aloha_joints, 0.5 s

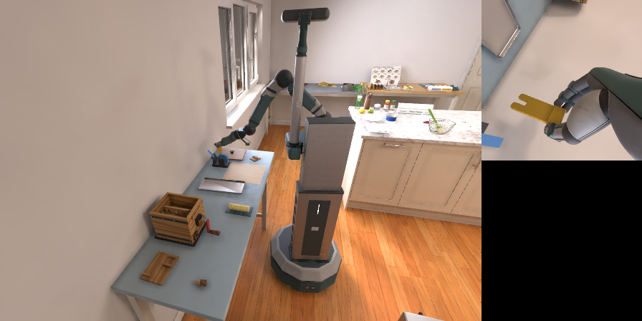R joints -91 38 115 -40 -71, 76 641 241, 56 67 -49, -76 64 1, 29, tips 15 24 124, 21 68 126, 5 68 125. Torso joints 807. Base. Camera -1264 369 908, 86 9 -51, 8 -100 -4
[-1.588, 0.665, 2.004, -0.702, -1.234, 0.30, 0.015, 0.024, 0.124, 0.021, 0.068, 0.126, 0.005, 0.068, 0.125, 0.807, 0.000, 0.000, 0.000]

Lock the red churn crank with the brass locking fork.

[-1.587, 0.663, 2.006, -0.701, -1.234, 0.15, 0.016, 0.037, 0.121, 0.021, 0.060, 0.123, 0.005, 0.064, 0.124, 0.808, -0.102, -0.015, 0.301]
